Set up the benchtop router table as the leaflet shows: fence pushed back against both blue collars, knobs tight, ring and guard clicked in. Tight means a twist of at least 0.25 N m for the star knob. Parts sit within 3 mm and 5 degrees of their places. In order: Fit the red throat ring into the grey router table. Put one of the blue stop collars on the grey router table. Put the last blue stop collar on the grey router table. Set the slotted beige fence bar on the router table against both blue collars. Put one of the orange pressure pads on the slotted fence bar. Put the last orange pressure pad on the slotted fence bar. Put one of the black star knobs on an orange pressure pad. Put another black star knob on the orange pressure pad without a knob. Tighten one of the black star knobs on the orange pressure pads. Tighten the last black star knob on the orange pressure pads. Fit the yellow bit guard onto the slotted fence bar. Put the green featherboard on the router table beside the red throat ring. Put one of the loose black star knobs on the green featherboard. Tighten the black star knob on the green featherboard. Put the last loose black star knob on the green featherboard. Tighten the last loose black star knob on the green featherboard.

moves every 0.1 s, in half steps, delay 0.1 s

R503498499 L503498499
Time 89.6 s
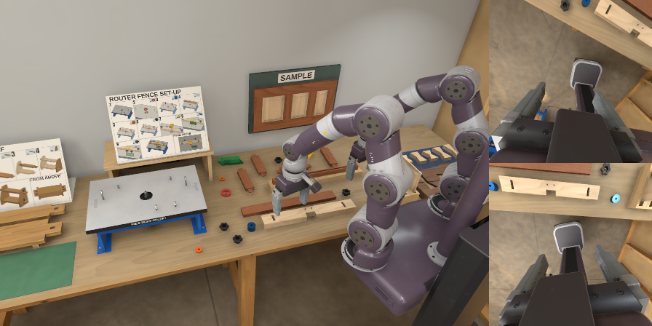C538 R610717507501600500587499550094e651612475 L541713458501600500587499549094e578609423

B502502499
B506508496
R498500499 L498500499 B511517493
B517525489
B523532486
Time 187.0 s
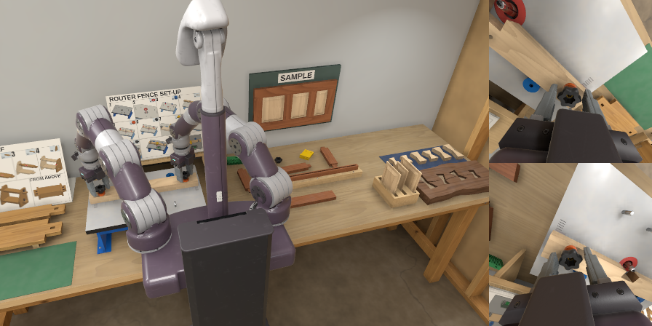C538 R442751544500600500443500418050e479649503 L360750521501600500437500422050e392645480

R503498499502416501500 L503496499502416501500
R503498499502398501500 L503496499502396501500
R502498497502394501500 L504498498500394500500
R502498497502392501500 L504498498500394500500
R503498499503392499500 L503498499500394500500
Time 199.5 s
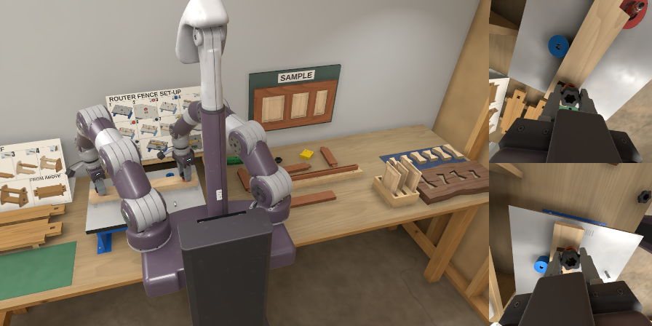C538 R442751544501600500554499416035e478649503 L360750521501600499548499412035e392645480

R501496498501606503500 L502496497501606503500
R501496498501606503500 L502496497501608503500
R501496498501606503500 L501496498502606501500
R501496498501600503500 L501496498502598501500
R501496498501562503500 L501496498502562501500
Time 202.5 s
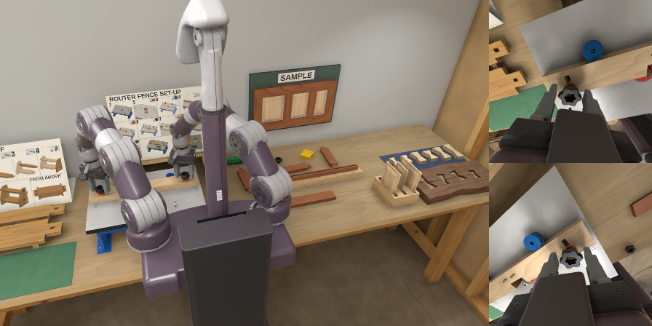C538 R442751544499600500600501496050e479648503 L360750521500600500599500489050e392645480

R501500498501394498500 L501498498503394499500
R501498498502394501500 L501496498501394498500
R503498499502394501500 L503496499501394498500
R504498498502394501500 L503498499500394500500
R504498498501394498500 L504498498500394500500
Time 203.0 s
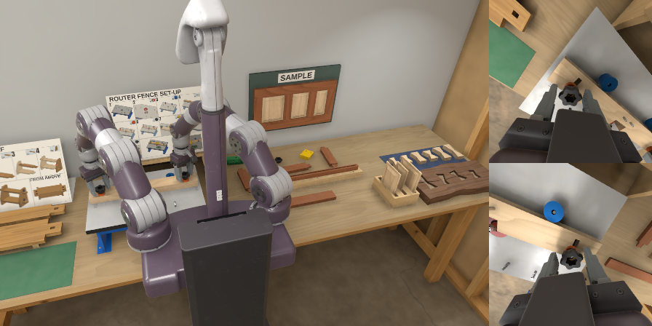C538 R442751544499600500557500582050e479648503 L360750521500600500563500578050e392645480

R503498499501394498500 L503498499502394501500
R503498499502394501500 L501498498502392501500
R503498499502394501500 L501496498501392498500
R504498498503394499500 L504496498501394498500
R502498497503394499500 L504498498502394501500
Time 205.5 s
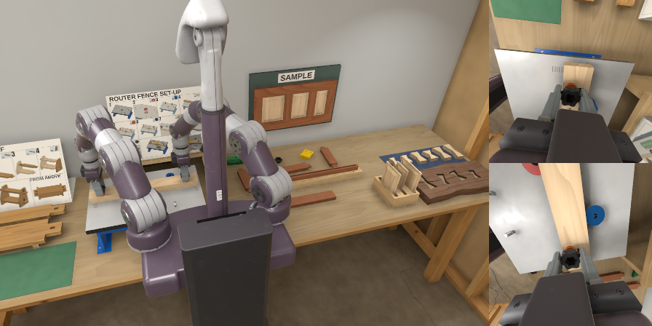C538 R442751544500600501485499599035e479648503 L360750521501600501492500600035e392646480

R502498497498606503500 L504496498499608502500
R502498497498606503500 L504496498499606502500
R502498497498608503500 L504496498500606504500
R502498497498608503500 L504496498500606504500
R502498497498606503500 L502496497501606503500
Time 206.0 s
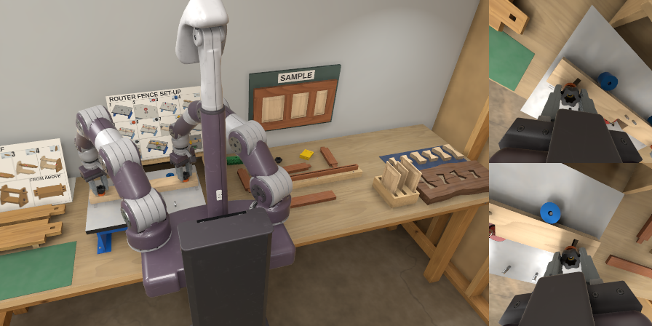C538 R442751544501600501576499565035e478648503 L360750521501600500580499560035e392646480

R502498497498606503500 L502496497499606502500
R500498496498608503500 L502496497501608503500
R500498496500608504500 L502496497501608503500
R500498496500606504500 L502496497501606503500
R500498496500606504500 L502496497501606503500
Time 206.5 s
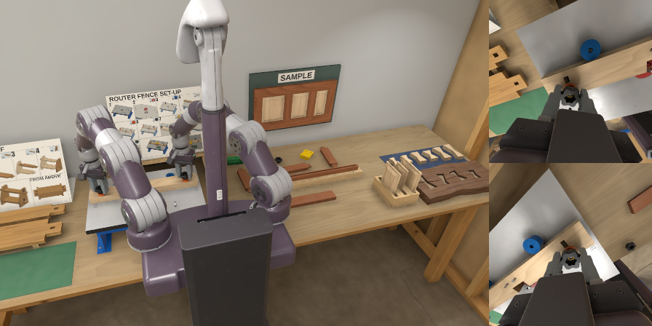C538 R442751544502600500595499470035e478649503 L360750521501600500593499464035e392646480

R500498496500608504500 L502496497501608503500
R500498496500608504500 L502496497501608503500
R499496497500606504500 L502496497501606503500
R499496497500606504500 L502496497501606503500
R499496497501606503500 L502496497501606503500
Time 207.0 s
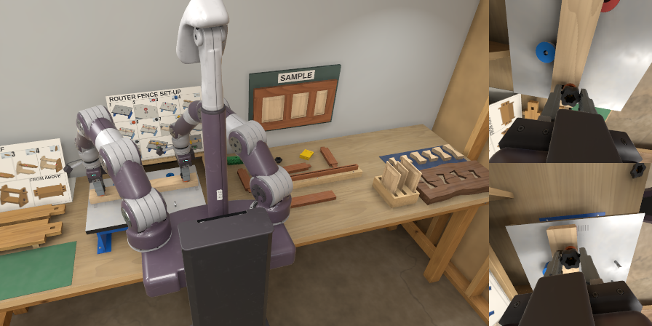C538 R442751544501600500526499403035e478649503 L360750521501600499519499402035e392646480

R499496497501608503500 L501496498501606503500
R499496497501608503500 L501496498501606503500
R499496497501582503500 L501496498502584501500
R499496497501540503500 L501496498502540501500
L501496498502510501500
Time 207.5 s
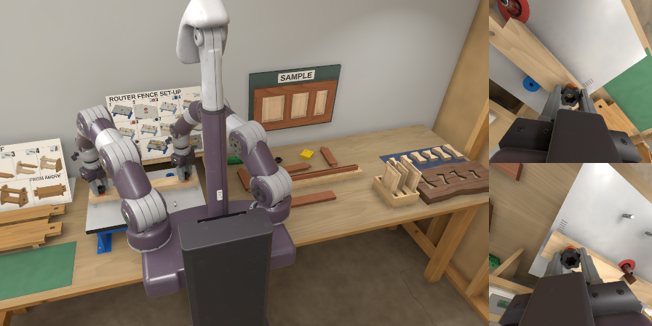C538 R442751544501600499443500418035e478649503 L360750521501600499437500422035e392646480

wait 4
L501494498
hold
hold
R499496497501500503515 L501494498502500501515
hold
hold
R503498499
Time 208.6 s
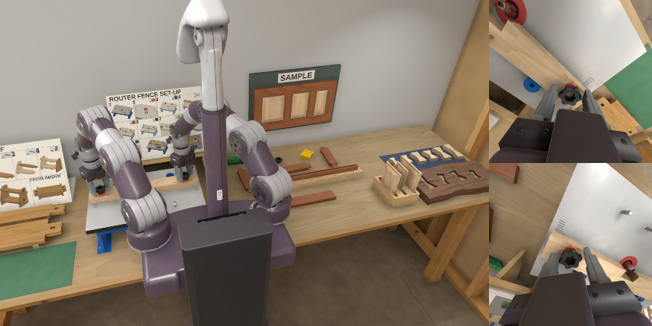C538 R442751544500600500441500419050e478648503 L360750521501600500436500423050e392646480

R504500500502474501500 L503498499502476501500
R504500500502432501500 L503498499502432501500
R503498499502404501500 L504498498500404500500
R501496498502394501500 L504498498500394500500
R502498497503394499500 L504498498500394500500
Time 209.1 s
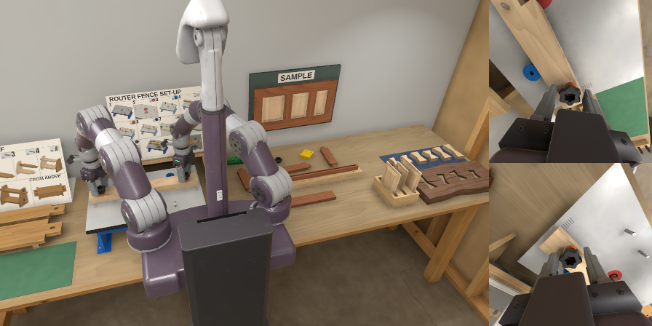C538 R442751544500600500481500402050e479648503 L360750521500600500474500403050e392645480

R504498498501394498500 L502498497501394498500
R503498499500394500500 L501498498501394498500
R503498499500394500500 L503498499500394500500
R503498499502394501500 L503496499500394500500
R503498499502394501500 L504496498502394501500
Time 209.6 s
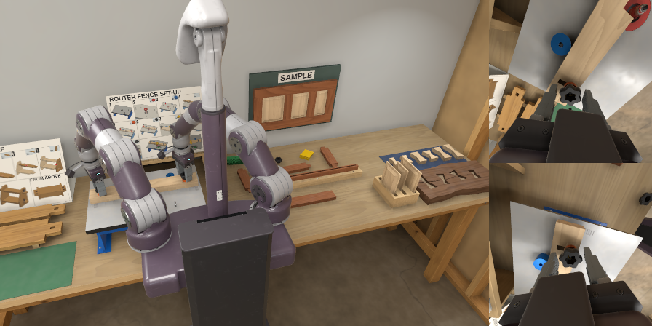C538 R442751544500600500573500431050e479648503 L360750521500600500568500427050e392646480

R504498498502394501500 L504496498502394501500
R502498497500392500500 L504498498501394498500
R501498498501392498500 L501498498501392498500
R503498499503394499500 L501498498500392500500
R503498499502394501500 L503498499500394500500
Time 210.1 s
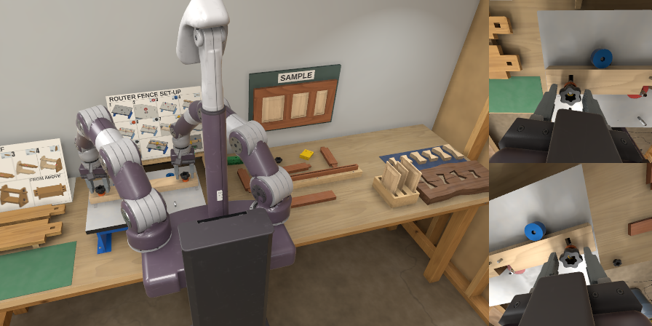C538 R442751544500600500597500525050e479649503 L360750521500600500598500518050e392645480

R504498498500394500500 L504498498501394498500
R504498498500394500500 L504496498501394498500
R501498498502394501500 L503496499500394500500
R501498498503394499500 L503498499502394501500
R504498498503394499500 L501498498502394501500
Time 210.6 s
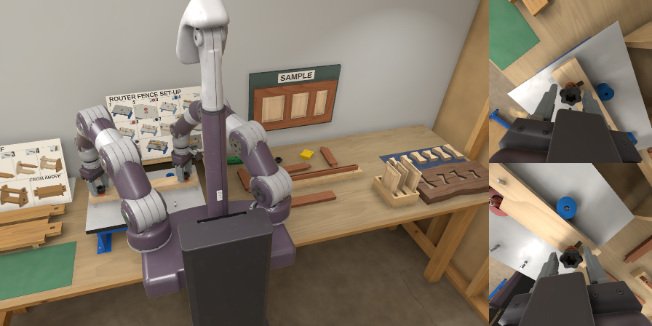C538 R442751544499600500531501595050e479649503 L360750521500600500537500593050e392646480

R504498498502394501500 L502498497501394498500
R503498499502394501500 L504498498501394498500
R503498499502394501500 L503498499502394501500
R503498499503394499500 L503496499502394501500
R504498498503394499500 L503496499500394500500
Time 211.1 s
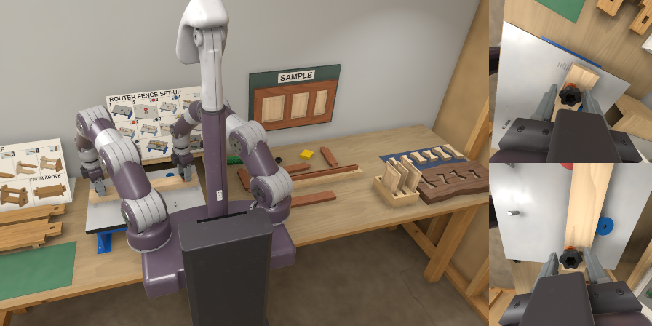C538 R442751544499600500436500577050e479648503 L360750521500600500442500581050e392646480

R502498497502394501500 L504498498500394500500
R501498498500418500500 L503498499502418501500
R503498499500460500500 L501498498502460501500
hold
hold
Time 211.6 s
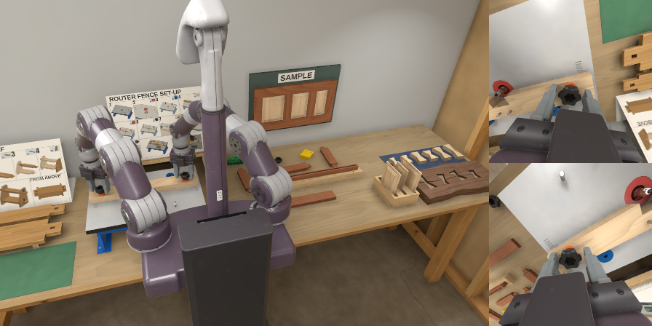C538 R442751544500600500400500510050e479649503 L360750521500600500401500516050e392646480

R503498499500500500476 L504496498500500500476
hold
R501498498
hold
R501498498502524501500 L503498499500524500500
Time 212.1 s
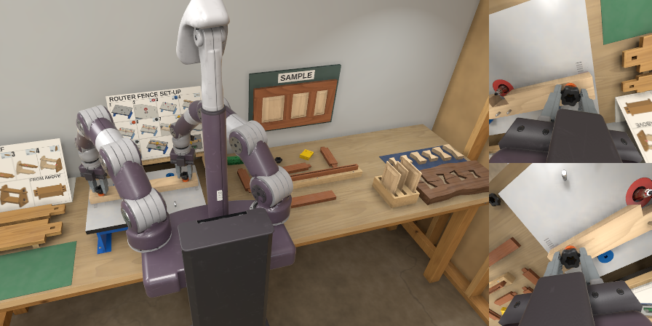C538 R442751544500600500400500509035e479649503 L360750521500600500401500516035e392646480

R501498498500562500500 L503498499500562500500
R501498498500588500500 L503498499500588500500
R501498498500598500500 L503496499499598502500
R501498498499600502500 L503496499499598502500
R501498498499600502500 L503496499499598502500
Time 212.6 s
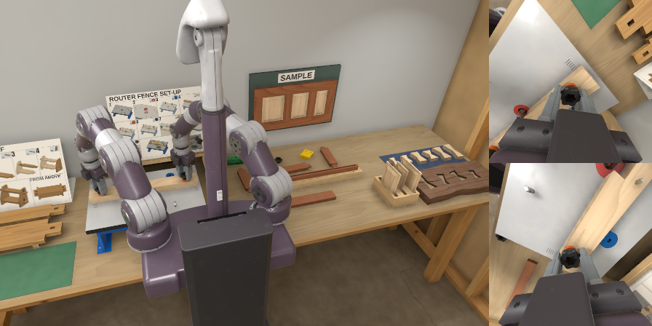C538 R442751544500600500422500562035e479648503 L360750521501600500427500568035e392646480

R501498498499600502500 L504496498499598502500
R501498498497598501500 L504496498499598502500
R502498497497598501500 L504496498499598502500
R502498497497600501500 L504496498499598502500
R502498497498600503500 L504496498499598502500
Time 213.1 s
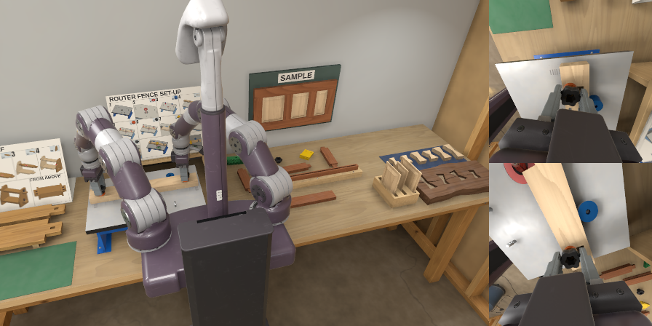C538 R442751544500600501502499600035e479648503 L360750521501600500510500599035e392646480

R502498497498600503500 L502496497501598503500
R502498497498598503500 L502496497501598503500
R502498497498598503500 L503496495501598503500
R502498497498598503500 L503496495501598503500
R502498497498598503500 L503496495501598503500
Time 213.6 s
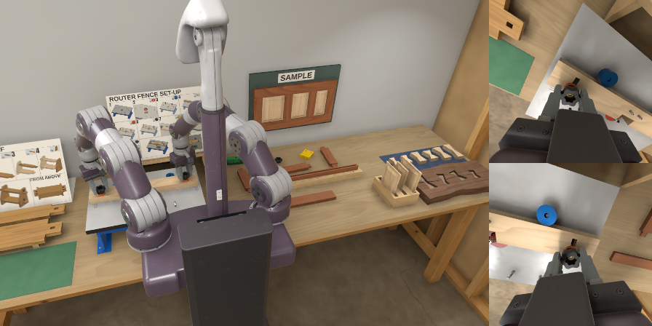C538 R442751544501600501582499557035e478648503 L360750521501600500586499552035e392646480

R502498497498598503500 L503496495501598503500
R502498497498598503500 L500496496501598503500
R500496496498598503500 L500496496501598503500
R500496496500598504500 L500496496501598503500
R500496496500594504500 L500496496501594503500
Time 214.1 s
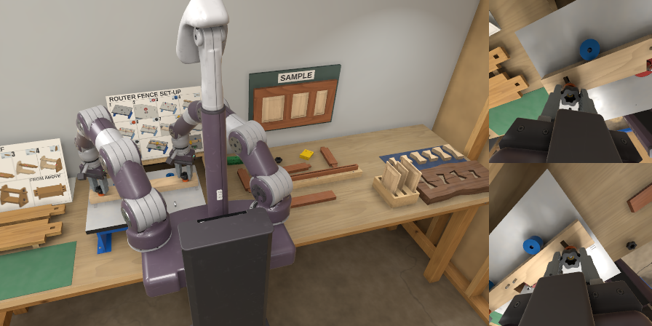C538 R442751544502600501595499469035e478649503 L360750521501600500593499463035e392646480

R500496496500586504500 L500496496501586503500
R499496497500582504500 L500496496501582503500
R499496497500580504500 L500496496501580503500
R499496497500562504500 L499496497501562503500
R499496497500532504500 L499496497501532503500
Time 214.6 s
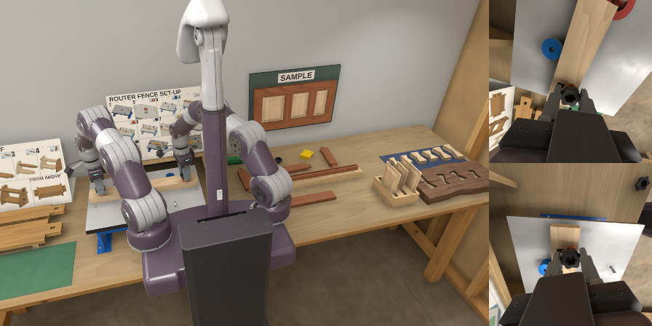C538 R442751544502600500543499410035e478649503 L360750521501600499537499407035e392646480

hold
hold
R499496497501502503521 L499496497502502501521
hold
R502498497501502503500
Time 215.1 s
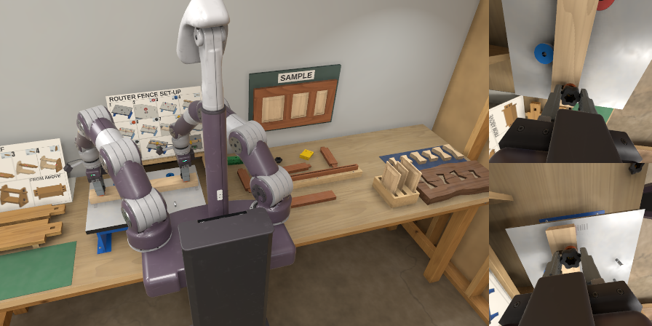C538 R442751544501600500531500405053e478649503 L360750521501600500524499403035e392646480

hold
R504496500 L503494499
R514480504500494500500 L503480499
R528466508500488500511 L504466498
R557472518502482501500 L504460498
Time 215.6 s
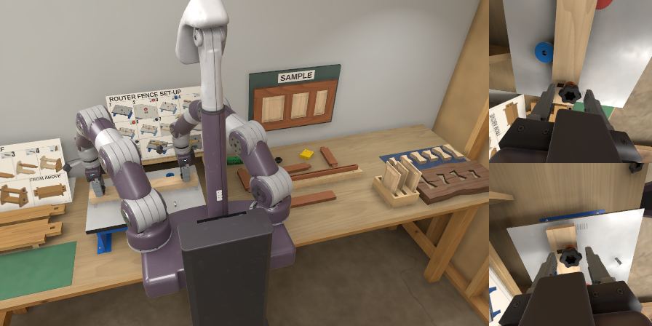C538 R443749544500600500532500405056e479647503 L359748521501600500524500403056e392645480

R584488528502478501500 L504464498500494500500
R597498534500478500500 L504478498500464500500
R599500538498478499500 L503492499500430500500
R598504537500478500500 L500498500500414500500
R596510536501476498500 L501498498500412500500
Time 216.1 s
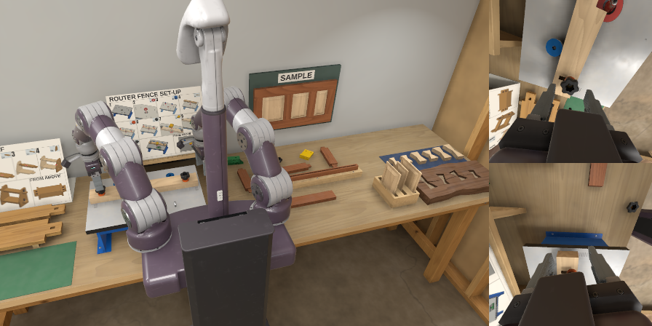C538 R464746552499600500549500413067e491641507 L360742521500600500549500413056e394641478

R595522533501474498500 L502498497500414500500
R589538531501472498500 L504498498500414500500
R575558527501470498500 L503498499500412500500
R561576523501470498500 L503494499502416501500
R542586516501474498500 L501482498502436501500
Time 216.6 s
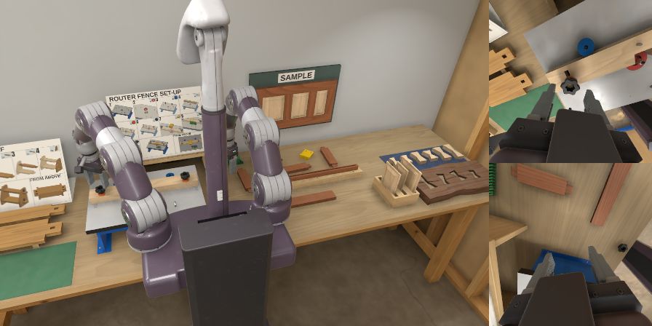C538 R487754560499600500570500428067e503646514 L360742521500600500597500477056e394641478

R523588508503476499500 L503468499500454500500
R511578502503480499500 L509456504501454498500
R504564500503486499500 L515452510501444498500
R501548498502490501500 L525460516500440500500
R501534498502492501500 L534470524500440500515
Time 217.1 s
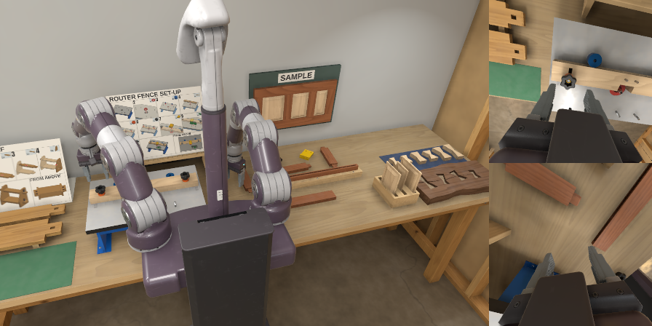C538 R493776562500600499583500444067e505661522 L361733522500600501595500531056e397637476

R501518498 L542482534500438500500
L550490540501438498500
R501498498500500500500 L554496542501438498500
L554498542501438498500
L552502541501440498500
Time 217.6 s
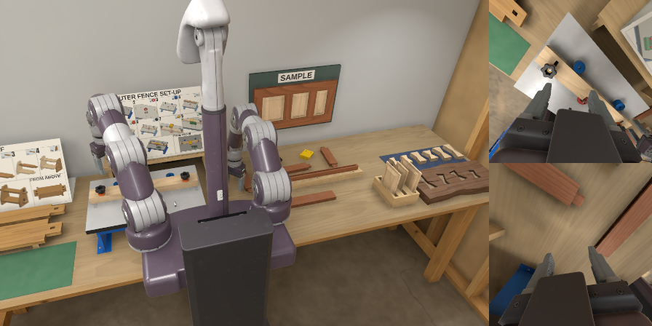C538 R493781562499600500585501447067e504665523 L373729532500600500562500578071e403636480

L549506539501440498500
L538516534502440501500
L527526525502444501500
L518530516503452499500
L508530510503460499500
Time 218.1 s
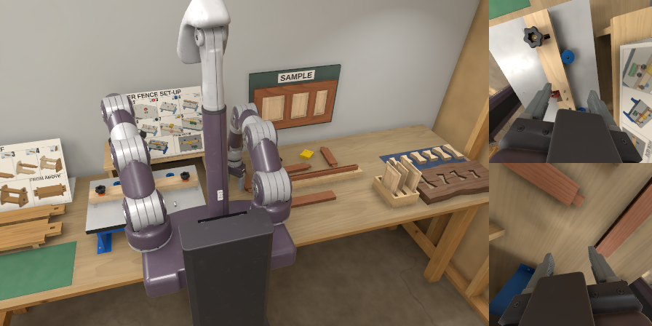C538 R493780562499600500585501447067e504665523 L384733542499600499511501599071e408640487

L502526504501470498500
L502518501500480500500
L500508500502490501500
L501502498
hold
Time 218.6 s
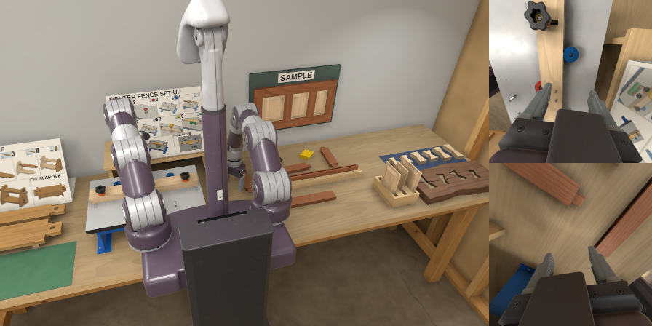C538 R493780562499600500585500447067e504665523 L385739543500600499485501599071e408644489

hold
hold
hold
R500500500
R498500499 L499500497
R499500497
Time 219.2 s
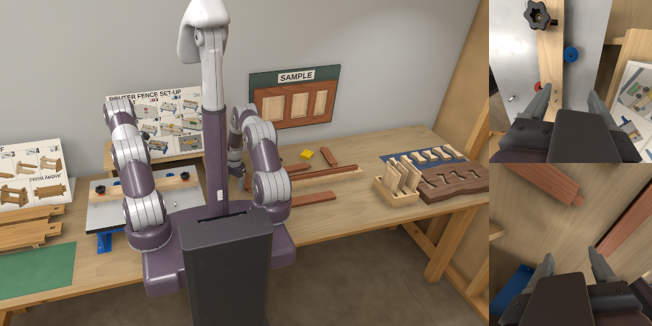C538 R493781563499600500585500447067e504665523 L385739543500600500486500599071e408644489

L501498498
hold
hold
B500498500
B500492500
B500484500
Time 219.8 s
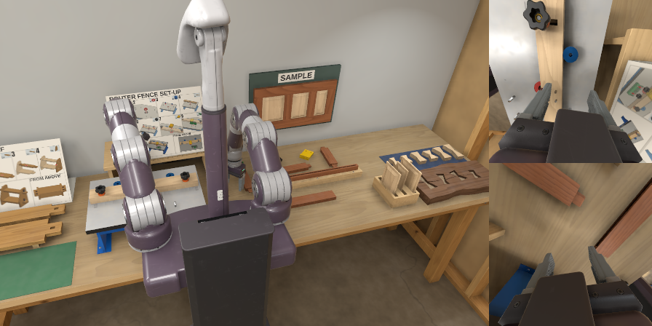C538 R493781562499600500585500447067e504665523 L385739544500600500486500599071e408644489

B500475500
B500467500
B500459500
B501452500
B501446500
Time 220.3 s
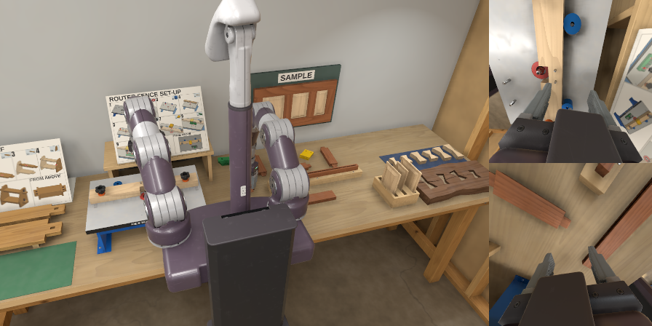C538 R510781567499600500585500447067e519665527 L402739548500600500486500599071e422644493

B500441500
B500437501
B501434501
B501431500
B500429500
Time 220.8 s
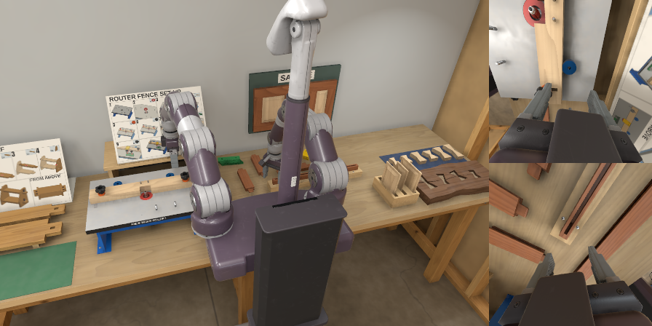C538 R542781576499600500585501447067e550665536 L434739557500600500485500599071e453644502

B500429500
B500431500
B501433500
B501436500
B500440500
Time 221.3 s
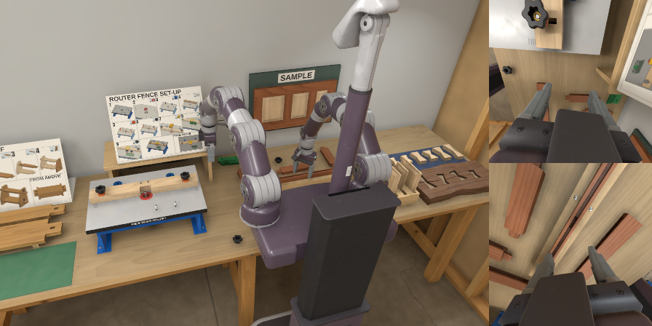C538 R579781587499600500585501447067e586665547 L471739567500600500485500599071e490644512

B500445500
B500451500
B500458500
B500465500
B501473500
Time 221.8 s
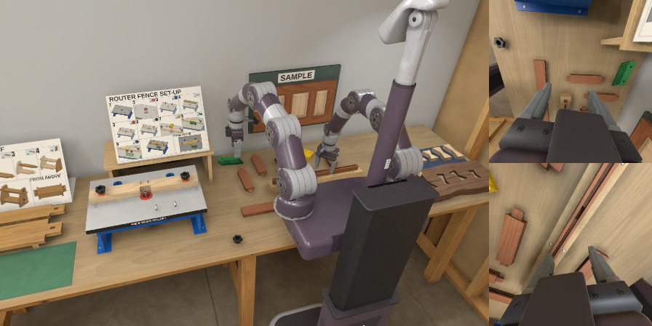C538 R605781594499600500585501447067e614665554 L497739575499600500485500599071e517644520

B501482500
B500490500
B502497500
B509500501
B520501501
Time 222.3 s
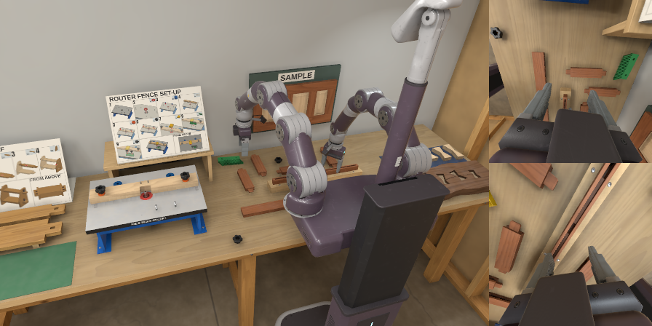C538 R611781596499600500585501447067e622665557 L503739577500600500485500599071e526644523

B530500500
B539500500
B547500501
B552500501
B555500501
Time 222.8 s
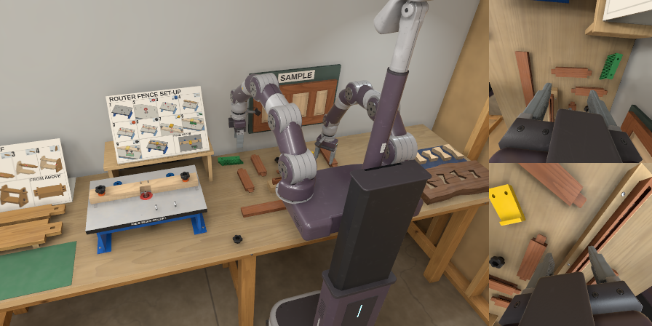C538 R605781616499600500585501447067e617666574 L497739597500600500485500599071e521645540

B557500501
B556500501
B553500501
B549500501
B542500501
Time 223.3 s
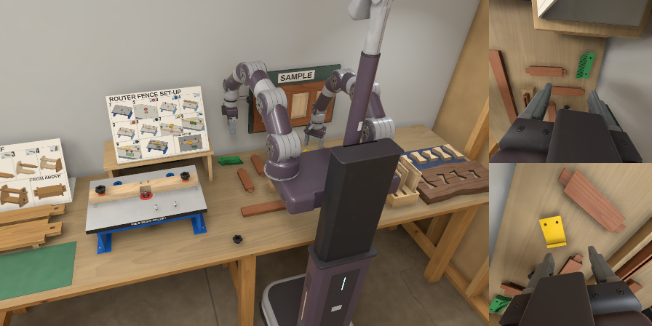C538 R597781645499600500585500448067e609665603 L489740625500600500485500599071e513644568

B534500500
B525500500
B515500500
hold
hold
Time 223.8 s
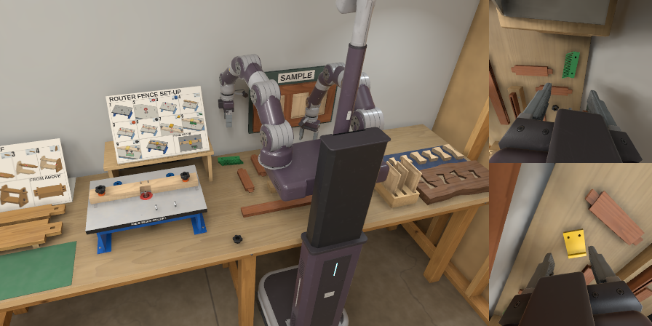C538 R593781658499600500585500448067e604665619 L485740639500600500485500599071e508644584

hold
hold
hold
hold
hold
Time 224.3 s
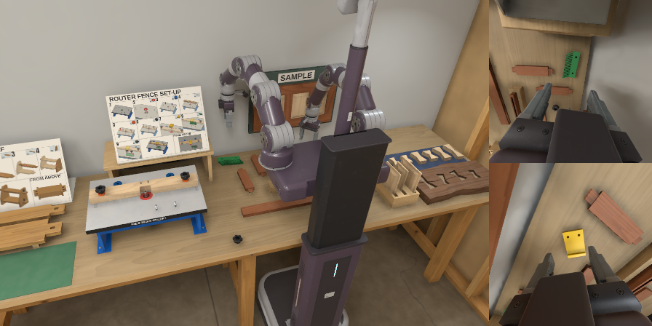C538 R593781658499600500585500448067e604666619 L485739638500600500485500599071e508644584

hold
R506504494 L502518497
R512512493 L504544498
R510514495501502498500 L504568500
R509512497 L506584502
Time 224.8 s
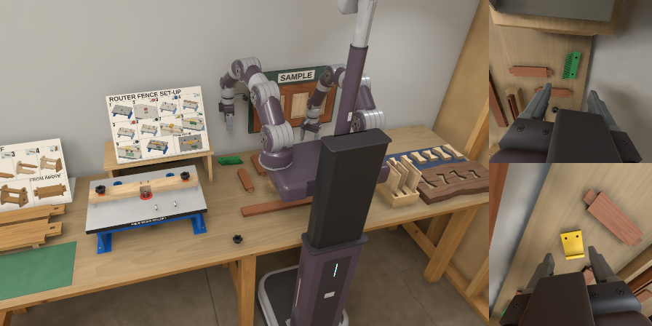C538 R594783657499600500585500447067e605666619 L485746638500600500485500599071e507647586

L504590500
L504592500502502501500
L506588499
L506580499
L504568500
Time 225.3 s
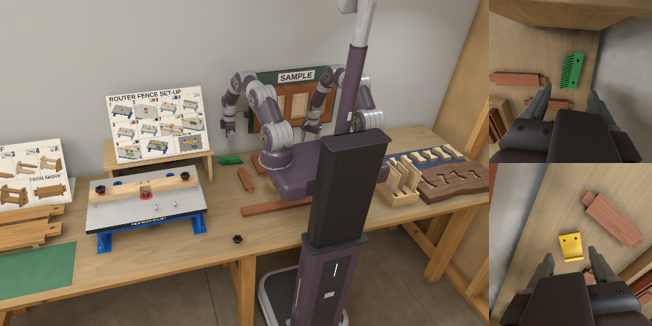C538 R595784657500600500585500447067e605667619 L486770639500600499485501599071e506663592

L503554499
L501540498
L502526497
L501512498
hold
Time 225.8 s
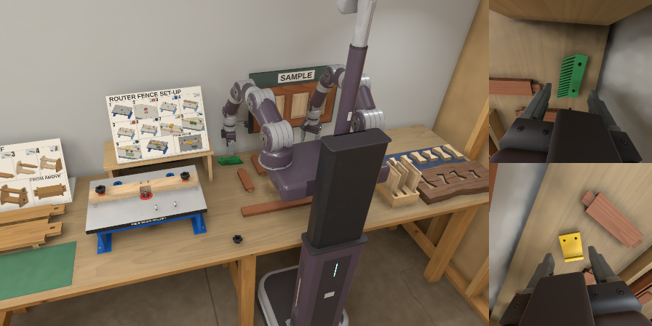C538 R595784657500600500585500447067e605667619 L487783639500600500485500599071e505674594

hold
L501498498
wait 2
R502516497 L499516497501500498500
R502536497 L499536494
R501552498 L500552496
R500558500 L501558498
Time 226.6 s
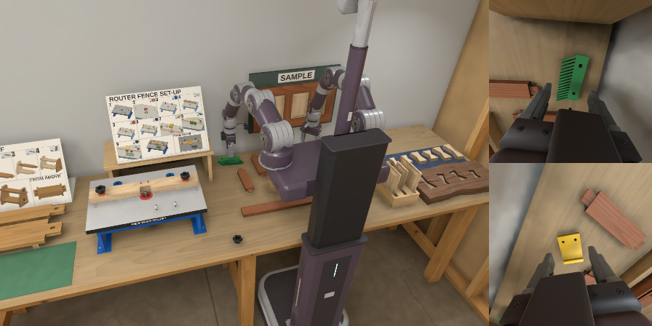C538 R595788657500600500585500447067e605671620 L486787639500600500485500599071e504678595

R500550500 L501552498
R501536498 L501538498
R501526498 L501526498
R501518498 L502518497
R501508498 L501508498
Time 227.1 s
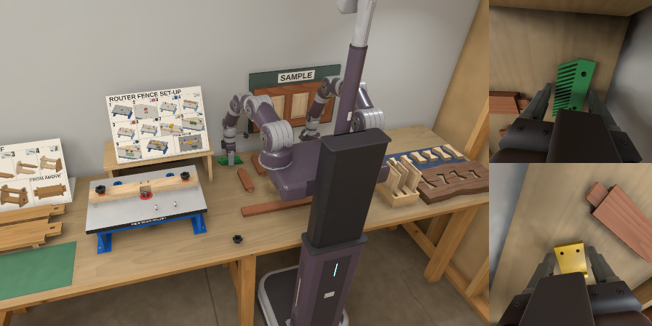C538 R595800657500600500585500447067e604682622 L486799639500600500485500599071e504690595

hold
hold
R499498497
R499498497500500500460 L499498497500500500460
R501498498500500500460 L499498497500500500460
R501498498500500500460 L501498498500500500460
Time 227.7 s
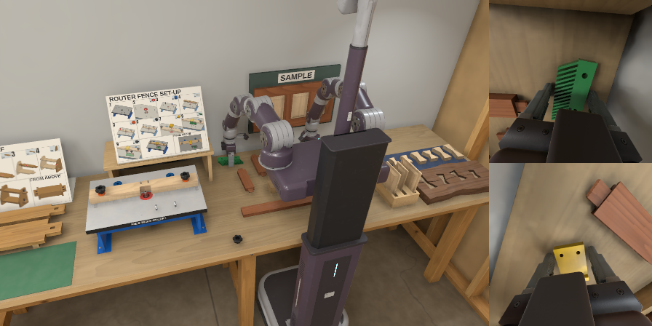C538 R595802657500600500585500447056e604683622 L486801639500600500485500599071e504691595

R501498498500500500490
R501498498500500500490
R501498498500500500490
L501498498500500500460
L501498498500500500490
